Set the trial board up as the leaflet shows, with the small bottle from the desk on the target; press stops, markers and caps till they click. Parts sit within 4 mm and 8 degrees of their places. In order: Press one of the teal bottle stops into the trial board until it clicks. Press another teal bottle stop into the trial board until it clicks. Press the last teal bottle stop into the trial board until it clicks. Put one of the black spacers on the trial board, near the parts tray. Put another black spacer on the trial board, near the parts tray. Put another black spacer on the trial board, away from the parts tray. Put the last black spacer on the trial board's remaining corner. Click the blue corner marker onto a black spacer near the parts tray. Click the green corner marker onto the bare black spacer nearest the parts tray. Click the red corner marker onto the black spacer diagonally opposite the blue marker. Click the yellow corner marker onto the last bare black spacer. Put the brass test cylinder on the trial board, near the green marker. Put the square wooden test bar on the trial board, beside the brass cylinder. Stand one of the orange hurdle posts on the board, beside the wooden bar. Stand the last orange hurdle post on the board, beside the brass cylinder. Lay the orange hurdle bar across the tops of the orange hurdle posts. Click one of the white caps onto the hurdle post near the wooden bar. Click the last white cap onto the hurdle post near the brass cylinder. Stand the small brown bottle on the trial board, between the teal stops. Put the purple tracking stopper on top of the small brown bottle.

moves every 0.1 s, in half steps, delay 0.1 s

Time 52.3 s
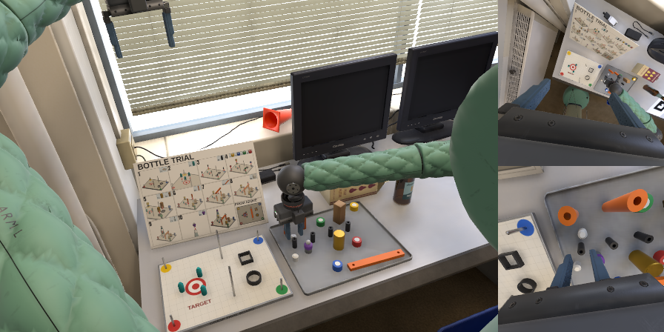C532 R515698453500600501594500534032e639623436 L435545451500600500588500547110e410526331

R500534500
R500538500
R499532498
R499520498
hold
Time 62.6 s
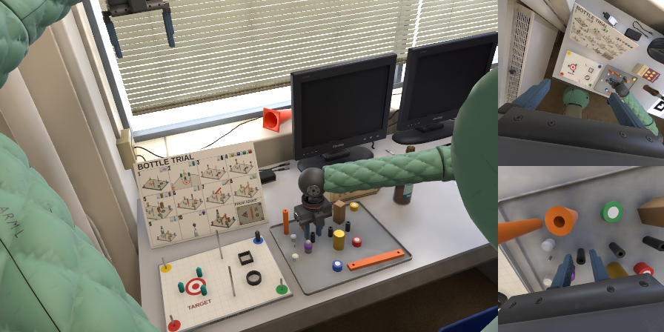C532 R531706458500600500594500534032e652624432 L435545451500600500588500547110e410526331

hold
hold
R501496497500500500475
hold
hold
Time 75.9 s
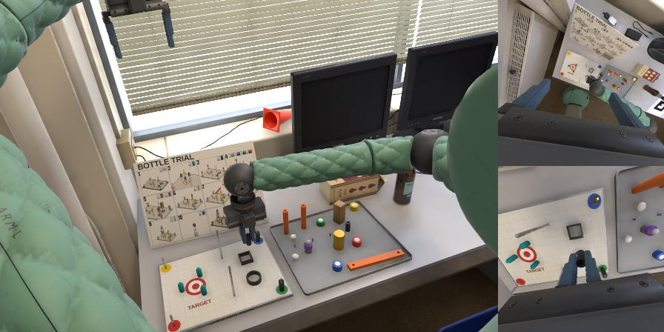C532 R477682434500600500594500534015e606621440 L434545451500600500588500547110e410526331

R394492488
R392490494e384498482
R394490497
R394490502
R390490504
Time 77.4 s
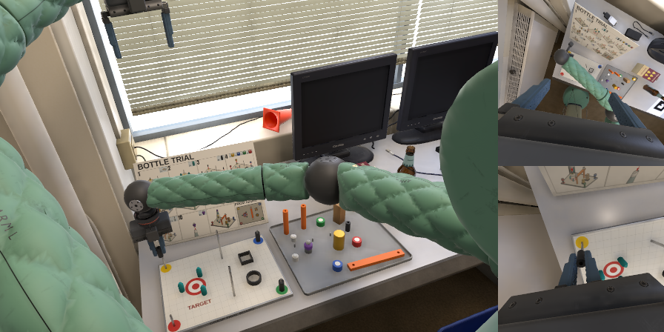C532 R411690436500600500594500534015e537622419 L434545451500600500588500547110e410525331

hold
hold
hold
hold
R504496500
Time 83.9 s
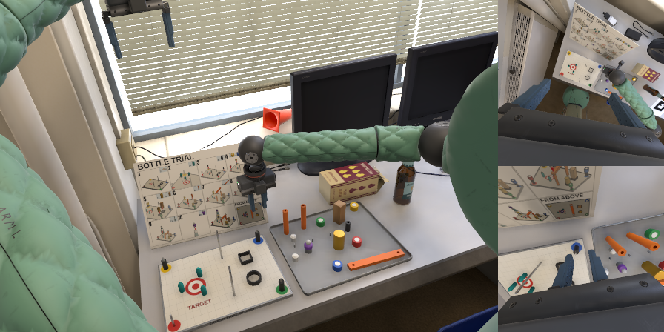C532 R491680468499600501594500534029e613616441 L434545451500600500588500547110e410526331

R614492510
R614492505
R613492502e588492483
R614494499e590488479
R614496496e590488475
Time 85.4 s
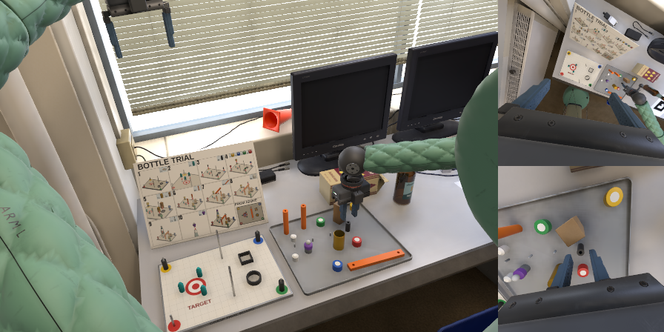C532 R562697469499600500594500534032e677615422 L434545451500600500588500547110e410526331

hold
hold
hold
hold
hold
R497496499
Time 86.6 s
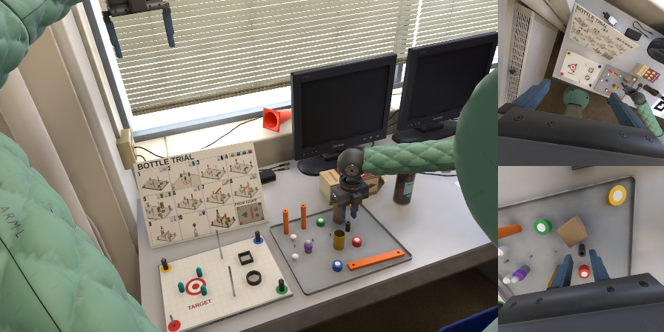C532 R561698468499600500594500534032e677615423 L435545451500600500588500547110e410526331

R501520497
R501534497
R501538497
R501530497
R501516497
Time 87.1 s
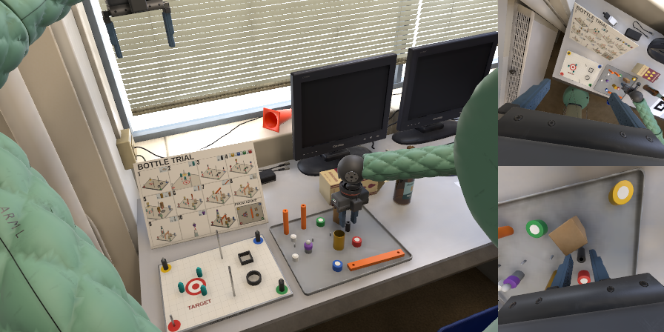C532 R561705468500600500594500534032e676618422 L435545451500600500588500547110e410526331

hold
hold
R499496498500500500475
hold
hold
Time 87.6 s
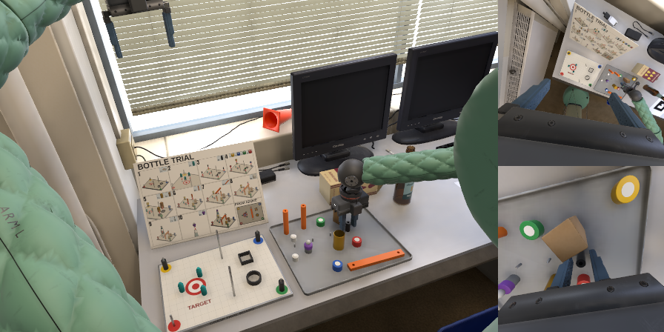C532 R561707468499600500594500534020e675619422 L435545451500600500588500547110e410526331

hold
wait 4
R500496496
hold
R501496497
hold
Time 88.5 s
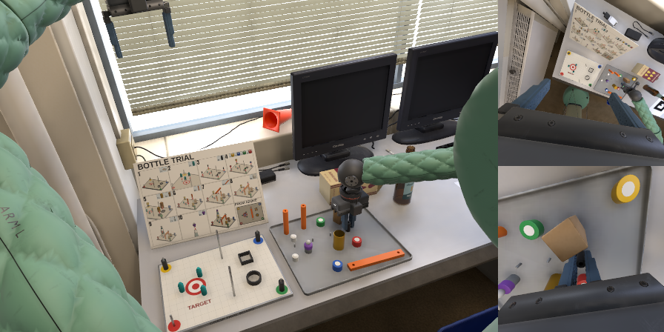C532 R562707468499600500594500534015e676619422 L435545451500600500588500547110e410526331

hold
R499480498
R498460496
R495432494e496476509
R487412488
R469404478
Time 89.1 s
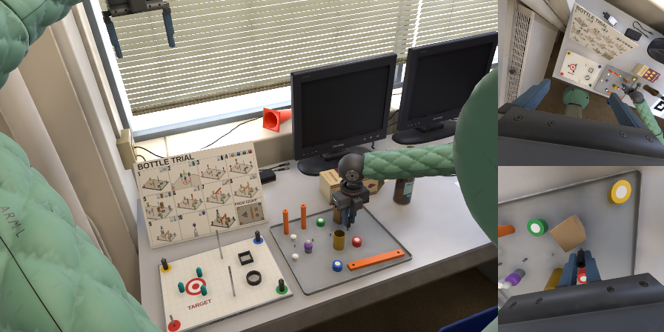C532 R561700468499600500594500534015e677616422 L435545451500600500588500547110e410526331

R447408466
R428422455
R419440451
R414454445e428502536
R409462443e422502537
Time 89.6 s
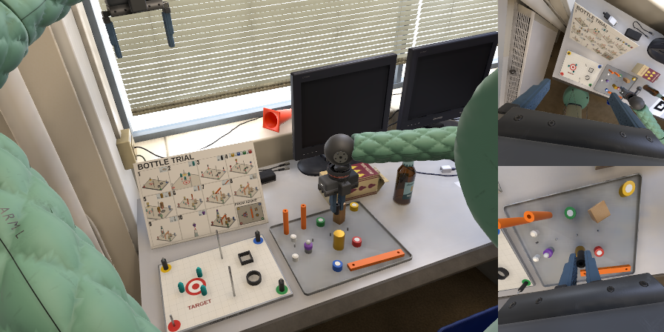C532 R547679459500600500594500534015e670612427 L434545451500600500588500547110e410526331

R404470438
R404476438
R403482437
R404486438e400516528
R404490438e396512525
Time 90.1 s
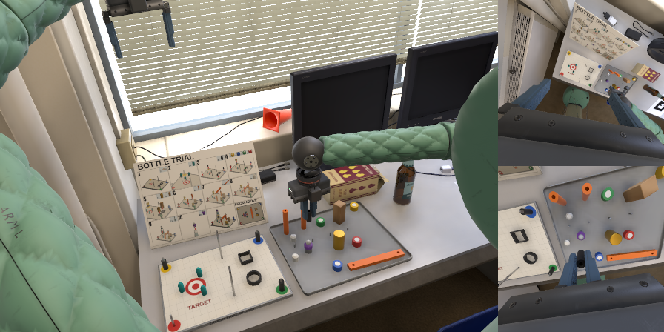C532 R523673444500600500594500534015e649613435 L435545451500600500588500547110e410526331

R402488439
R402490437
R402488437
R404490438e391512510
R405488440e389504506
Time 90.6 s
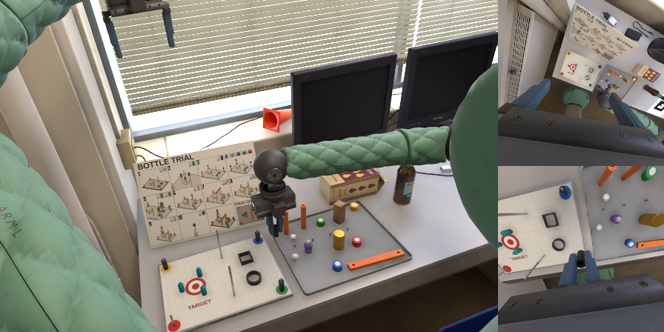C532 R498671429500600500594500534015e623616440 L435545451500600500588500547110e410526331

R404488438
R406488437
R404492438
R405492440
R405494440e388506482
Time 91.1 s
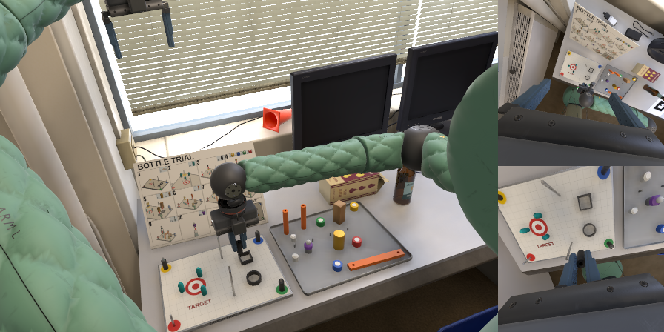C532 R470668412500600500594500534015e590618440 L434545451500600500588500547110e410526331

R404496438e388504478
R405500440e393506473
R408508441
R408520441
R414534445
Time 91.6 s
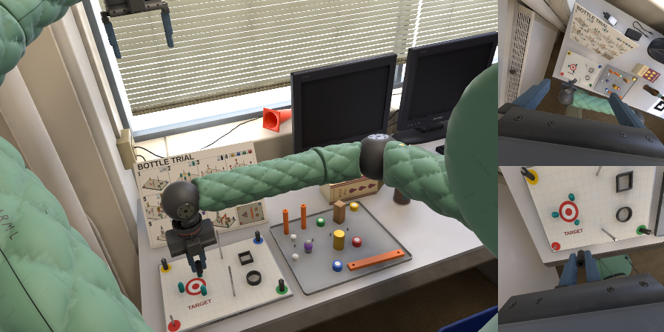C532 R447669398500600500594500534015e568619435 L434545451500600500588500547110e410526331

R423552449
R436566458e432536458
R460570473e454536467
R480564487e477536476
R496548496e490532485
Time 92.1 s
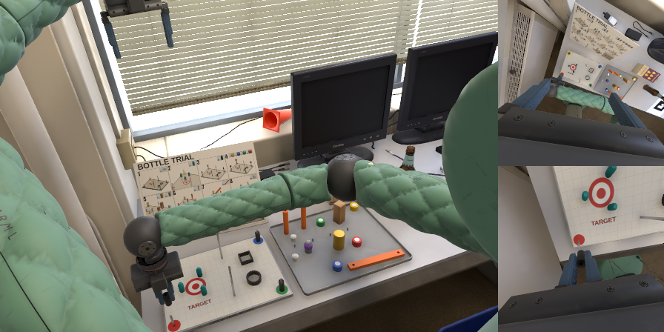C532 R428685386500600500594500534015e548628424 L434545451500600500588500547110e410526331

R502526499
R504510500
hold
hold
hold
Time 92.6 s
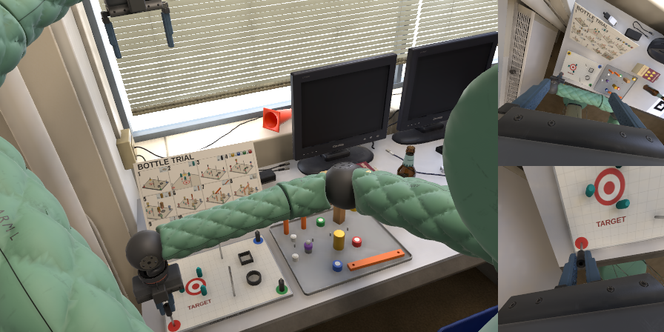C532 R428691386500600500594500534015e548630423 L434545451500600500588500547110e410526331

hold
hold
R504496500
hold
R504498500
hold
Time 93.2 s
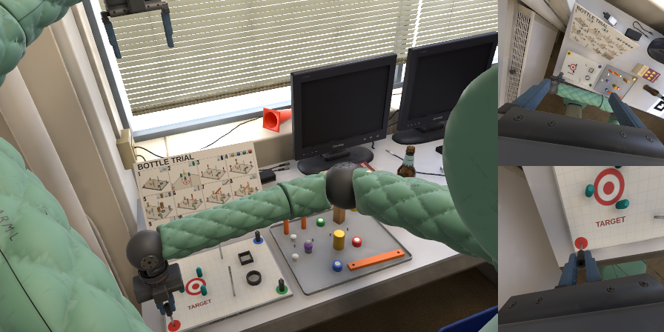C532 R428691386500600500594500534015e548630423 L434545451500600500588500547110e410526331

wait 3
R503498501
R503502501
R502506499
R502508499
R502508499
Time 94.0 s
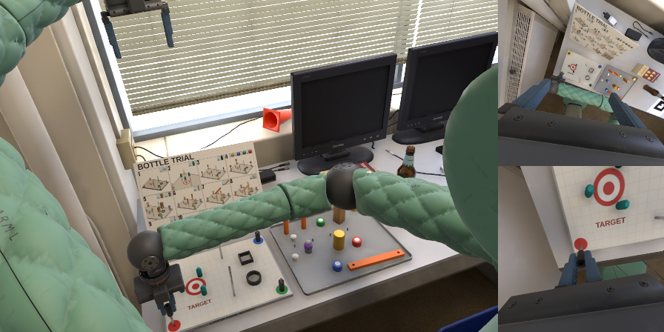C532 R428692386500600500594500534015e549630423 L434545451500600500588500547110e410526331

R502508499
R502508499
R502508499
R504508498
R504506498
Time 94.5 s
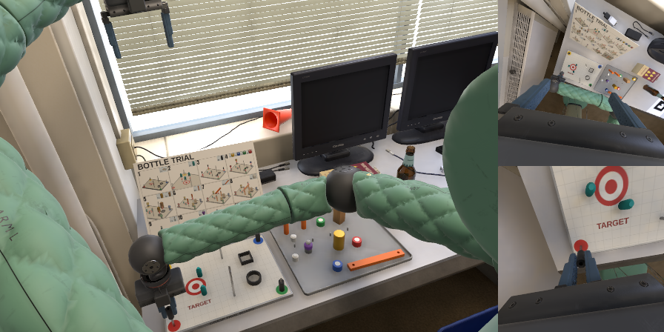C532 R428695387500600500594500534015e549632423 L434545451500600500588500547110e410526331

R502508499
R502508499
R502508499
R504508498
R504508498
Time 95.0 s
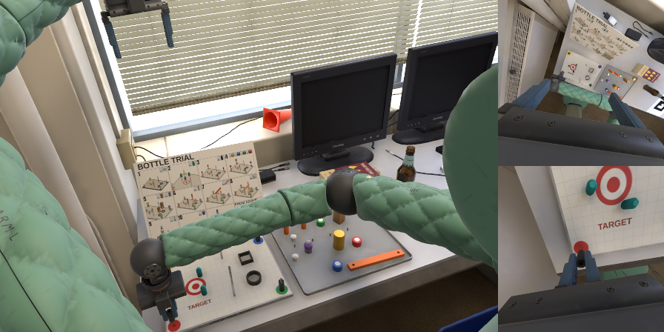C532 R428698386500600500594500534015e549633422 L434545451500600500588500547110e410526331

R502508499
R502510499
R502508499
R502508499
R502508499
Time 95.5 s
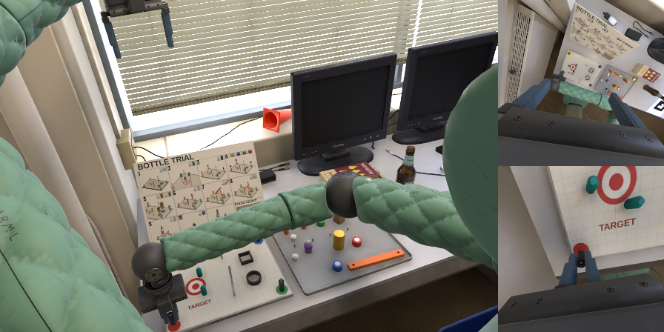C532 R428701386500600500594500534015e549635421 L434545451500600500588500547110e410526331

R504508498
R504508498
R502508499
R502506499e493502495
hold
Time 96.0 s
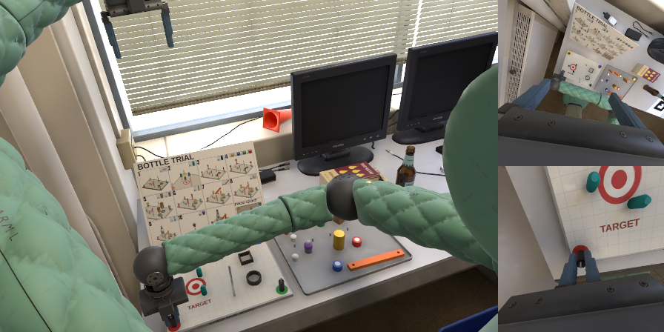C532 R428705386500600500594500534015e549636421 L434545451500600500588500547110e410526331

hold
hold
R502498499500500500515
R502498499500500500514
hold
hold
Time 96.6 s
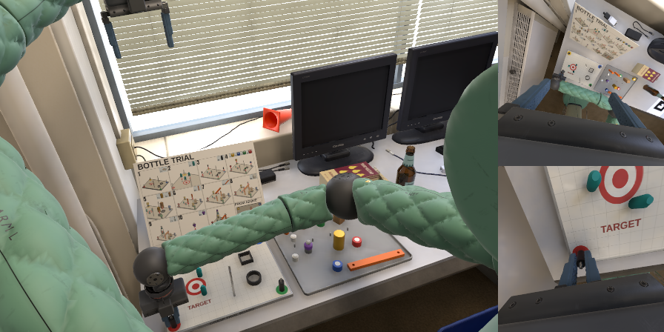C532 R428705386500600500594500534028e549636421 L434545451500600500588500547110e410526331

hold
hold
R504488498
R504472498
R502448499
R502420499
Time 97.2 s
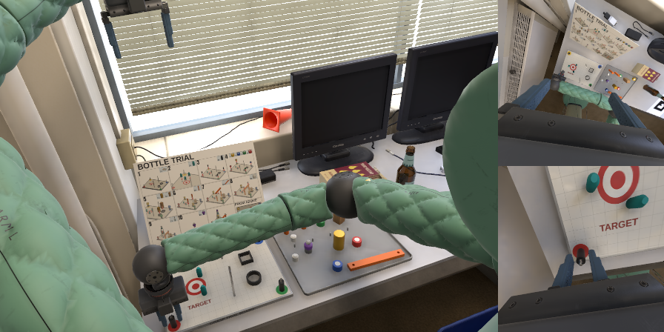C532 R428702386500600500594500534029e549635421 L434545451500600500588500547110e410526331

R504398500e494454514
R510388502e497448517
R527392509500498500500e513452522
R553406516500496500500
R578430526500494500500
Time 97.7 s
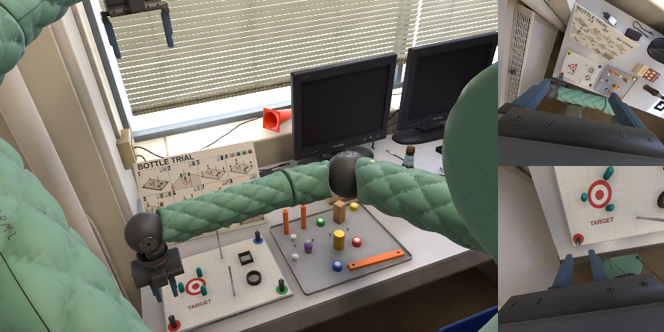C532 R431676388499600501594500535029e550623426 L434545451500600500588500547110e410525331

R598462534499492498500
R608488537499490498503e596500535
R610506537499488498500e601500532
R610510537500488500505
R610512537500488500500
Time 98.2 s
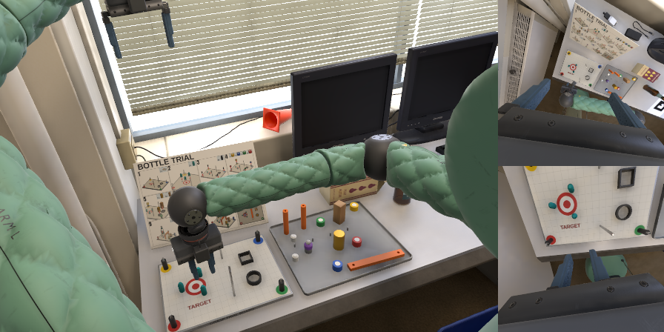C532 R457670397499600501590500543034e573619436 L434545451500600500588500547110e410526331

R608510537499488498504
R609510539499488498500
R611510538499488498504e612498509
R607510536500488500500e610492505
R608510537500488500503
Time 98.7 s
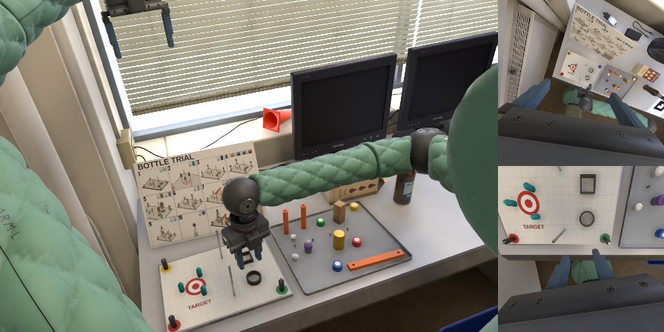C532 R485674407499600500585500552042e603620441 L434545451500600500588500547110e410526331

R611510538499488498500
R608510537499488498500
R605510535502488499500e606490485
R606510537502488499500e606486480
R606508537499488498500e606486476
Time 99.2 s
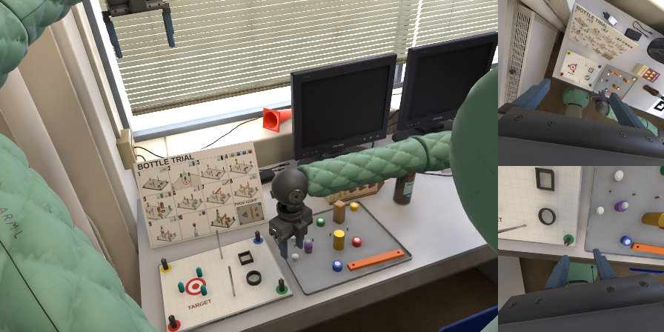C532 R513677417499600501579500562045e634617439 L435545451500600500588500547110e410526331

R605516535499490498500e604492470
R605524535500490500500e601494465
R592542532500492500500e586500466
R574564528502494499500
R554578518502496499500
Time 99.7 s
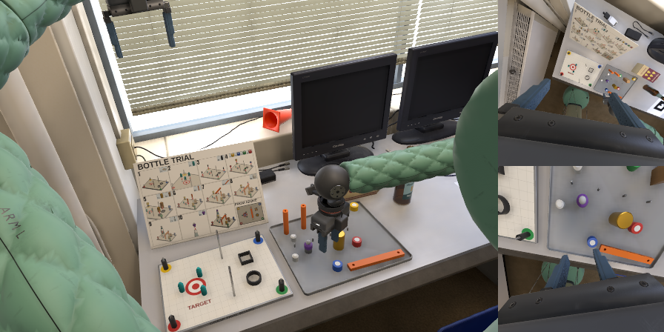C532 R541687427499600500573500569045e666614428 L435545451500600500588500547110e410526331

R529576508
R513562503
R504538498
R501518497
R499504498500500500500
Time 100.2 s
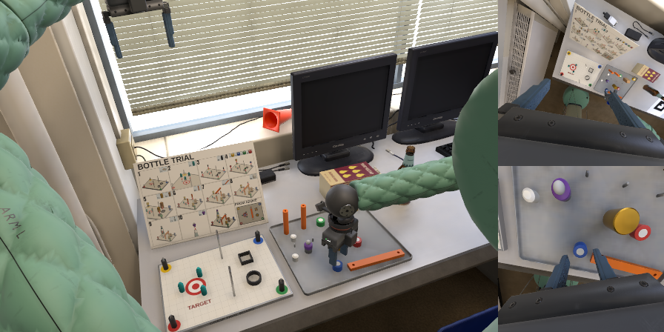C532 R545701429499600501572500569045e669620426 L435545451500600500588500547110e410526331

hold
hold
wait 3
R497498495
R496498496
hold
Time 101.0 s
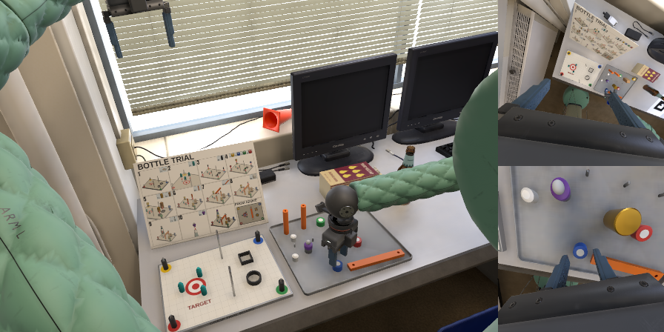C532 R545702429499600500572500569045e669620426 L435545451500600500588500547110e410526331

R499496498
hold
hold
R499504498
R499514498
R501524497
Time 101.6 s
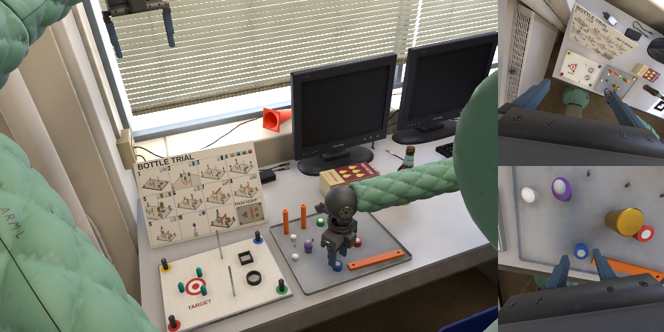C532 R545702429499600500572500569045e668620426 L435545451500600500588500547110e410526331

R501528497e484510504
R499526498
R499516498
R501510497
R499500498
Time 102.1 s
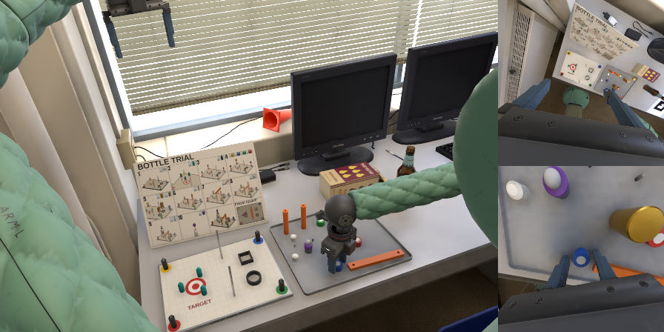C532 R545709429500600500572500569045e667622426 L435545451500600500588500547110e410526331

hold
R498496496500500500472
hold
hold
hold
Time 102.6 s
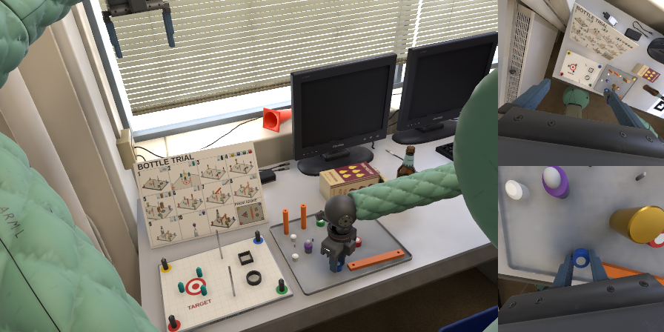C532 R545709429499600500572500569029e667622426 L435545451500600500588500547110e410526331

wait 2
R499480498
R494462501
R479440511500502500500
R459430521500506500500
R434432533500512500500
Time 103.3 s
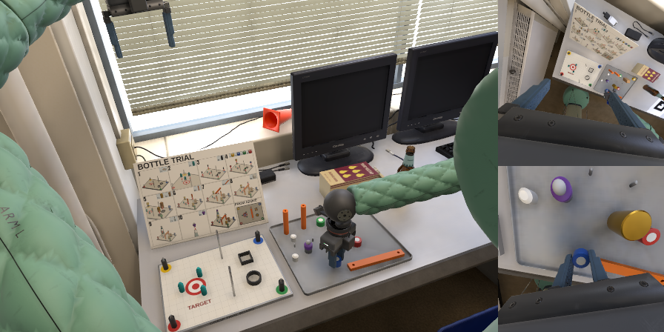C532 R542701430499600500573500569029e665619428 L435545451500600500588500547110e410526331

R418446541501516497500e416494538
R408460544499518498500e403500538
R403468548500520500500e401502534
R403476548503522501500
R403478548503522501500
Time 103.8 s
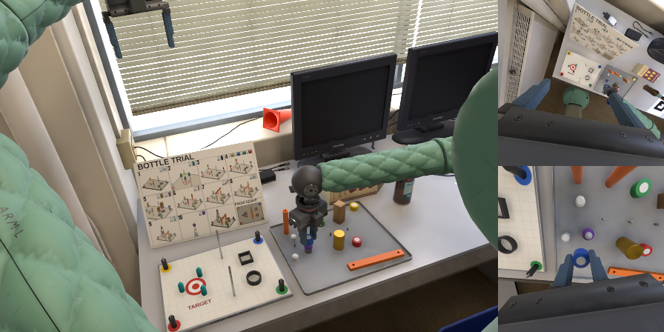C532 R522691441500600499581500558029e647619435 L434545451500600500588500547110e410526331

R403482548501522502500
R402484549501522502500
R403488548503520501500e393504514
R407496547502518499500
R425512538502514499500
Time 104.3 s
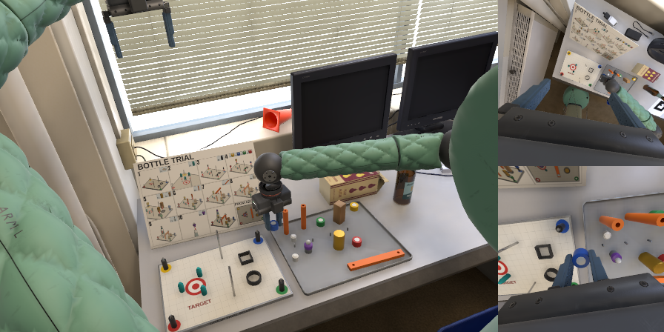C532 R497687454500600500591500541029e622620440 L435545451500600500588500547110e410526331

R449530523501508502500
R477532512
R495520503
R502508499
hold
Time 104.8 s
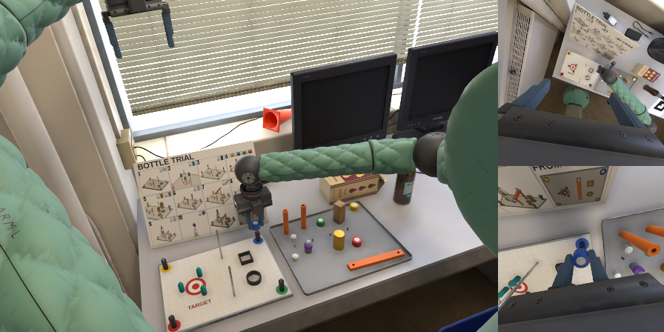C532 R485692460500600500594500535029e610623440 L434545451500600500588500547110e410526331

hold
hold
hold
hold
R502496499
hold
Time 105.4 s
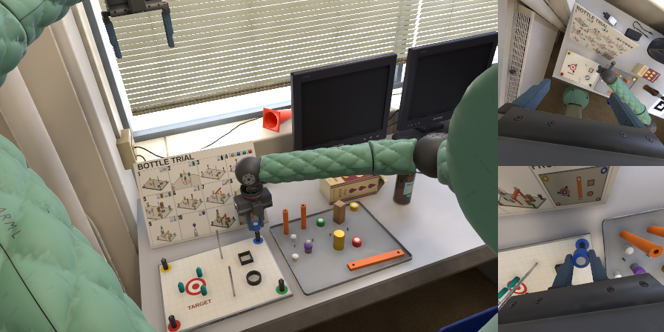C532 R485693460499600500594500535029e610623440 L434545451500600500588500547110e410526331

hold
R501498497
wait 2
R502500499
R504504498
R503508496
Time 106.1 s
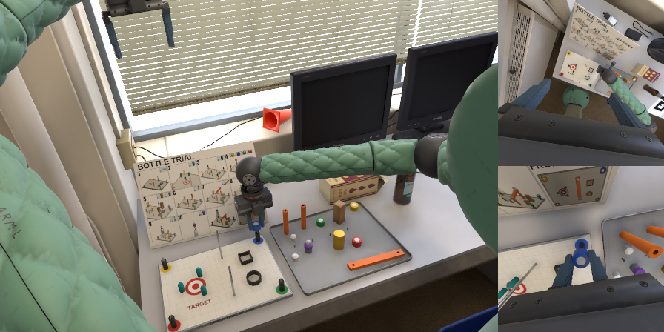C532 R485694461499600500594500535029e610624440 L434545451500600500588500547110e410526331

R501510497
R499510498
R501508497
R501508497
R499508498
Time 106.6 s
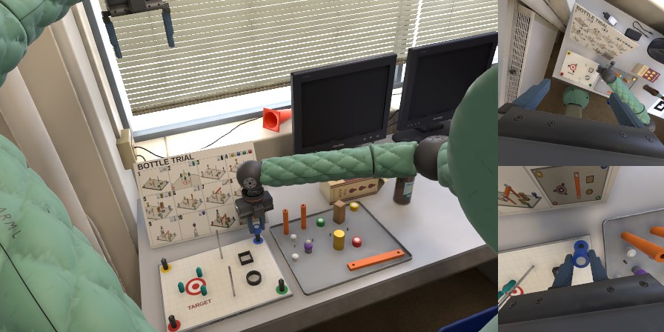C532 R485697460499600500594500535029e610625439 L434545451500600500588500547110e410526331

R499508498
R499508498
hold
hold
hold
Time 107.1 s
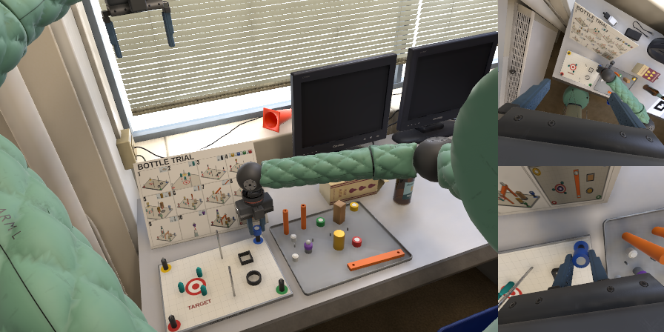C532 R485698460500600500594500535029e609626439 L435545451500600500588500547110e410526331

R500502500e487500500
R500498500500500500514
hold
hold
hold
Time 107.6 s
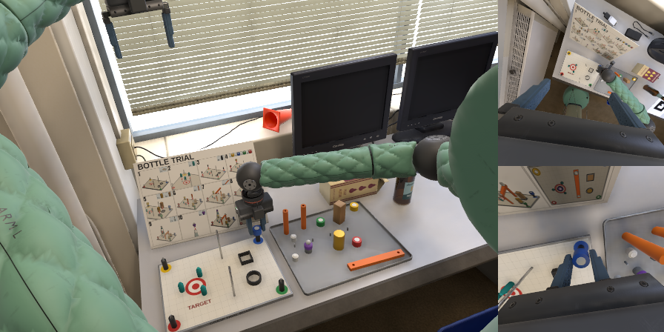C532 R485698461500600500594500535043e609625439 L434545451500600500588500547110e410526331

R500492496
R502478495
R503460496
R502436499
R502418499500502500500
